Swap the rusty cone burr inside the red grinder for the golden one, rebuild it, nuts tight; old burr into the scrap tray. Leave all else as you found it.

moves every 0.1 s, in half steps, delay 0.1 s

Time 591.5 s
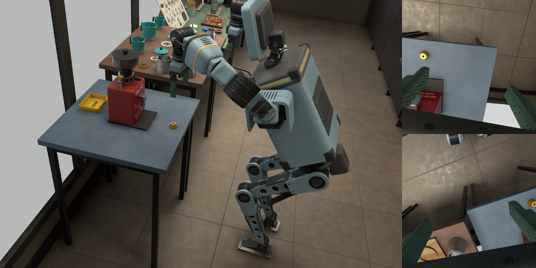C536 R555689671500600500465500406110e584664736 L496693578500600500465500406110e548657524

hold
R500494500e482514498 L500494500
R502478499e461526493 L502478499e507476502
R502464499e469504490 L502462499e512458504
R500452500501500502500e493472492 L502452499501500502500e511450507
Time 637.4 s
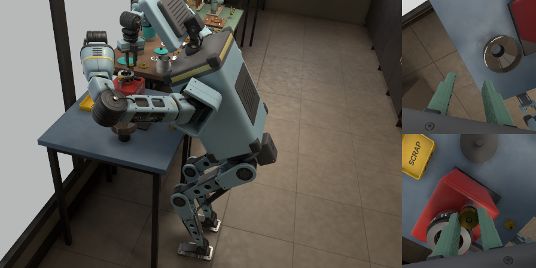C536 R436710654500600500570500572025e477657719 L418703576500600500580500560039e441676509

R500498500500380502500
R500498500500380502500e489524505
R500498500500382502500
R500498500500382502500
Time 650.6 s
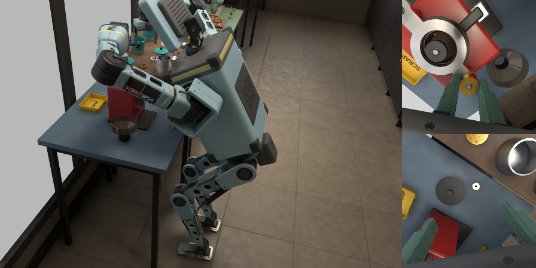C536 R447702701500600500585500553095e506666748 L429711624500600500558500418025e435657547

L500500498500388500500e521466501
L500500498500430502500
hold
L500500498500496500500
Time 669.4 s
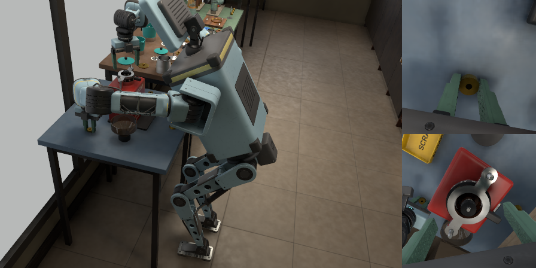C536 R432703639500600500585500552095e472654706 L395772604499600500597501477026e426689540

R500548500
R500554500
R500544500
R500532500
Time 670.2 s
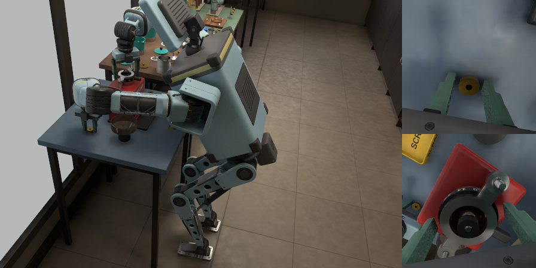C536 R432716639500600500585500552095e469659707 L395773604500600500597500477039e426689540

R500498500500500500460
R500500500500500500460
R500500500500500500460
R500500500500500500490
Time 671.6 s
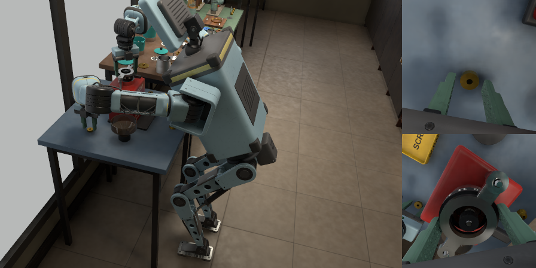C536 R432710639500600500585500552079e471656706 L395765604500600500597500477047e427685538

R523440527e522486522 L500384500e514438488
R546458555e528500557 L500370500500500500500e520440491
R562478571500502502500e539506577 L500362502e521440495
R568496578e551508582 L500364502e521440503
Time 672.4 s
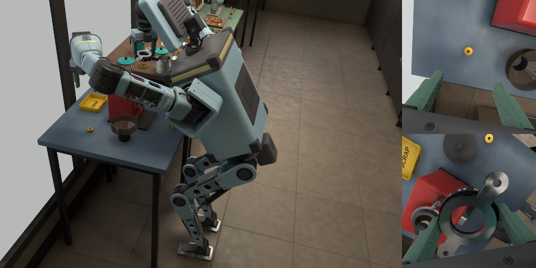C536 R454700664499600500586501552079e490658734 L398710607500600501597500477072e435659540

R556562563e552544564 L592462583
R548576552e546548555 L598490590
R534588539e533550543 L598500592
R525596527e520550532 L595502586
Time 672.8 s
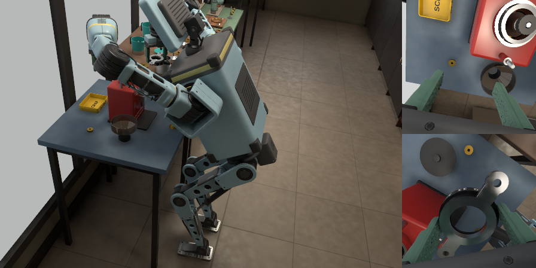C536 R465715677499600500586501552079e500669747 L418703625500600500597500476072e438652553

R516600517e507548521 L576500568
R508600508e495548512 L550500546
R502602501e487546507 L524500523
R501604498e482550504
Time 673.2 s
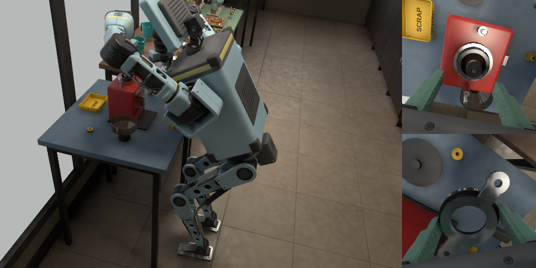C536 R468738680500600500586500552079e500679750 L433703638500600500597500476072e440649562

R500604498e482550504
R500600500e482552500
R500588500498500500500e485546497 Le500498500
R501576498
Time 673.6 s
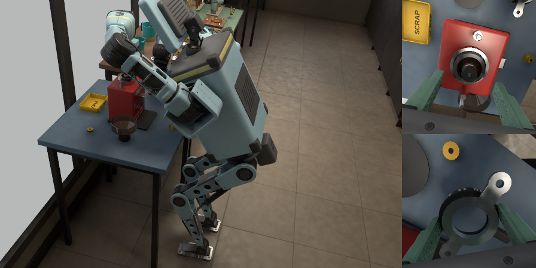C536 R468760680500600501586500552079e496690750 L433703638500600500597500476072e440649562

R501556498
R500538500
R500518500
R500504500
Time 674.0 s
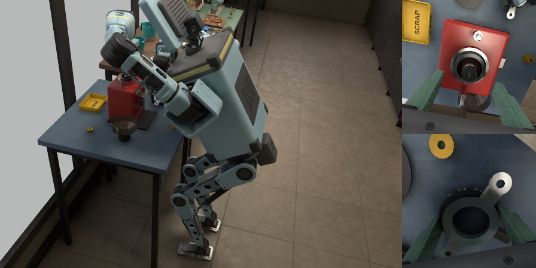C536 R468772680500600500586500552079e494696749 L433703638500600500597500476072e440649562

hold
hold
R500500500500500500516 L500526500
L502552501
L502558500
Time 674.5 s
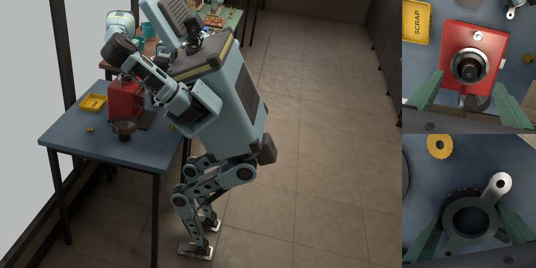C536 R468772680500600500586500552091e495696749 L433707638500600500597500476072e438651562

L500546500
L500532500
L500520500
hold
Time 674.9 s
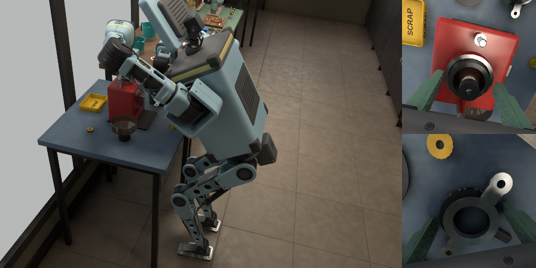C536 R468772680500600500586500552095e495696749 L433716638500600500597500476072e436654562

L500502500
L500500500500498500460
L500500500500500500460
L500500500500500500460
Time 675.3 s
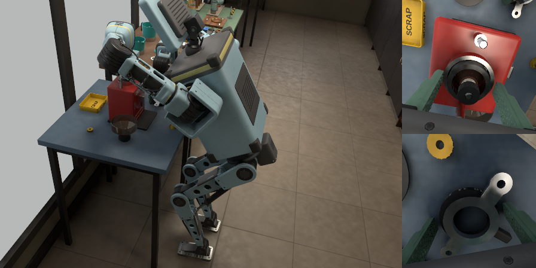C536 R468772680500600500586500552095e495696749 L433717638500600500597500477072e436655562

hold
hold
hold
L500500500500500500460
L500500500500500500490
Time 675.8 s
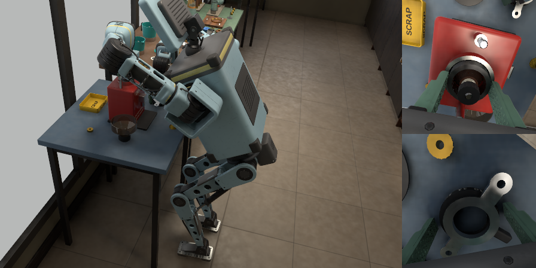C536 R468772680500600500586500552095e495696749 L433717638500600500597500477058e436655562

L500500500500500500490
L500500500500500500490
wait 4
R500476500 L500476500
R500450500 L500452500
R500430502e511458502 L500432500
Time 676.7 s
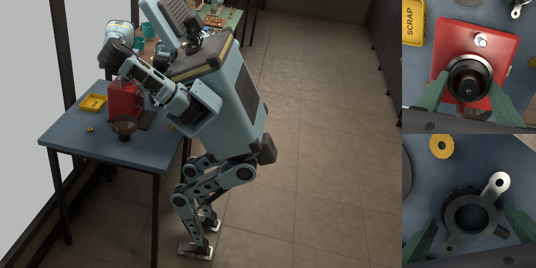C536 R468767680500600500586500552095e495693750 L433712638500600500597500477058e437653562

R500416502502500500460e513448501 L497426497e510484500
R499394502502510500460e516442500 L484432475e515476478
R498378500500520498460e520438499 L469450448e514480454
R495370495500526498461e517434492 L449470418e501498428
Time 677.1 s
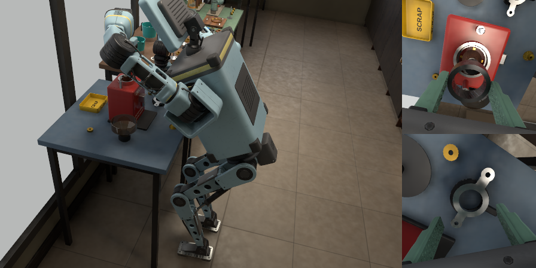C536 R468744680500600500589500545062e499681750 L429698633500600500597500477058e440648557

R489370488502528500500e506434484 L436490396e494514409
R475374475502530500500e489430470 L429502385e496522404
R463384459500532498500e470430454 L431512385e499528410
R446402439500534498500 L433526391e500534416
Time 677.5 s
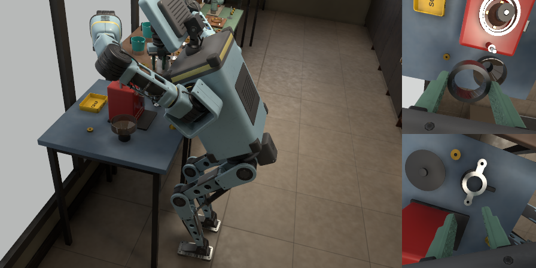C536 R464717675500600500597500525037e498666744 L415698609500600500597500477058e439653537

R430422424500532500500 L436544396e500542424
R419448411500530500500 L445570410e498548433
R415468403500530500500 L455594424e497552443
R415486403500526500500 L467612448e494554456
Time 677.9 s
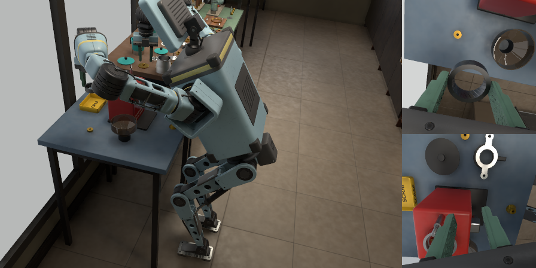C536 R447704656500600500600500501037e483655724 L403713589500600500597500477058e439663522

R418498407500522500500 L480624468e489556472
R435504427498516500500 L490630486e486554485
R455504451499510502500 L499632494e484554494
R476502477 L502630500e484552500
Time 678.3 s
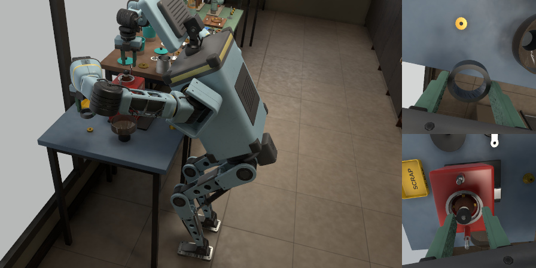C536 R433703640501600500599499489037e472654706 L400741585500600500597500477058e436675518

R492502494500502502500 L500624502e483550506
L500606502e485544508
L500582500e489536507
L502556500e492526508
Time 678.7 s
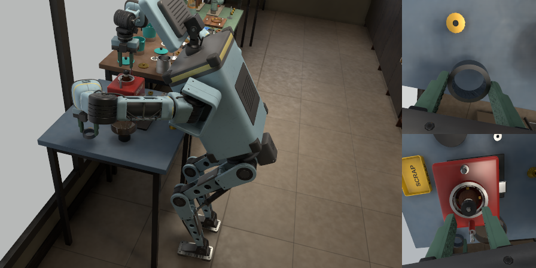C536 R432703639500600501599500488037e472653705 L400765585500600500597500477058e433685520

L502538500e495520503
L500518500e499508502
hold
hold
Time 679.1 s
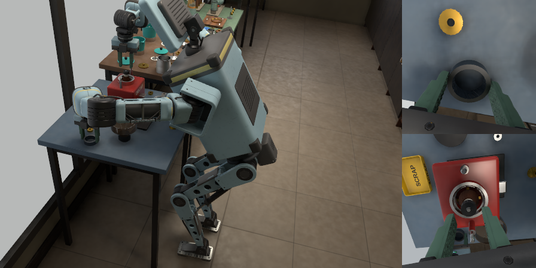C536 R432703639500600500599500488037e472654705 L400770585500600500597500477058e432688520

hold
R500514500 L500500500500502500514
R500528500
R500532500500500498500
R500528500
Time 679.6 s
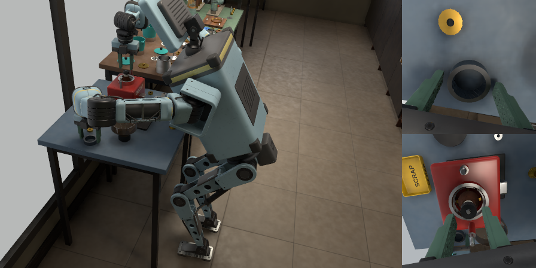C536 R432707639500600500599500488037e471656706 L400770585500600500597500476072e432688520

R500520500
R500512500500500500463
hold
hold
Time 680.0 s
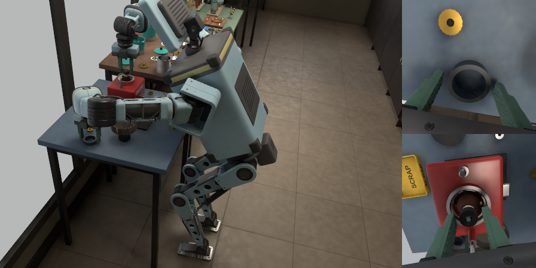C536 R432711639500600500599500488026e470657706 L400770585500600500597500476072e432688520

hold
R500500500500492500500
R500500500500450500500
R500500500498406500500
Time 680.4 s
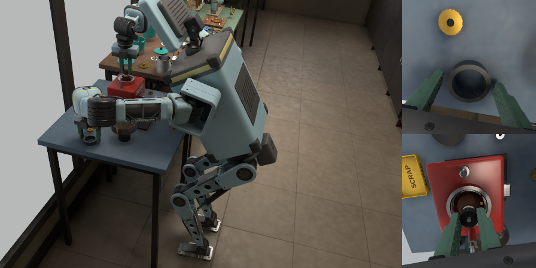C536 R432711639500600500600500495023e470658706 L400770585500600500597500476072e432688520

R500500500499388502500
R500500500500382502500 L498496500
R500500500500380502500 L500480500
R500500500500382502500e490522502 L502460500500498500460
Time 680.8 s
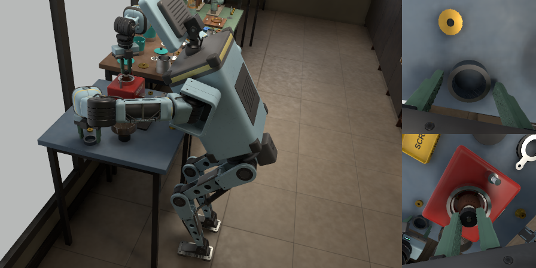C536 R432711639500600500571500571022e466665708 L400769585500600500597500476072e432687520

R500500500500384502500 L505438497
R500500500500382502500 L511420495
R500500500500382502500 L522404490e522456478
R500498500499382502500 L530392487e528450473
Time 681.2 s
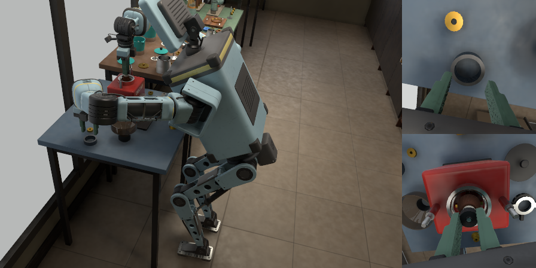C536 R432711639500600501490500600022e464670708 L402755584500600500597500477034e436680516

R500498500499382502500 L534386486e530454472
R500498500500382502500 L536388485e531458474
R500498500500382502500 L536388485e529464476
R500498500500382502500 L536388485e524476480
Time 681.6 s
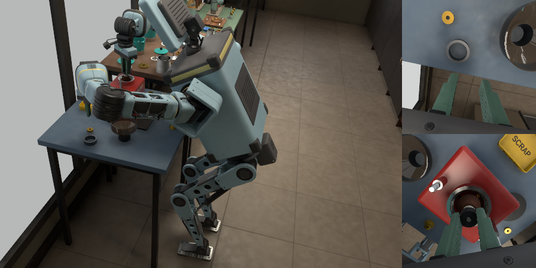C536 R432711639500600500417500555022e462675708 L409730580499600500597501477032e442670510

R498498500500384502500 L536392485
R498498500500382502500 L531398484
R500498500500382502500 L524422488
R500498500500382502500 L515450494
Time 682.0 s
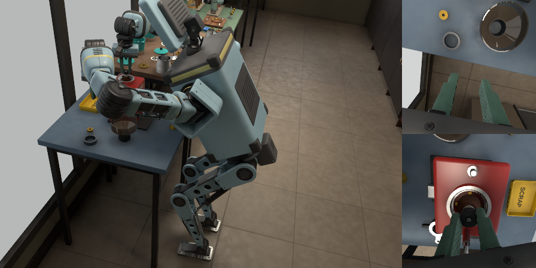C536 R432711639500600500404500470022e461680707 L417707577499600500597501477032e447665507

R500498500500384502500e498510500 L508476498
R498498500499384502500
R498498500499382502500
R498498500500382502500
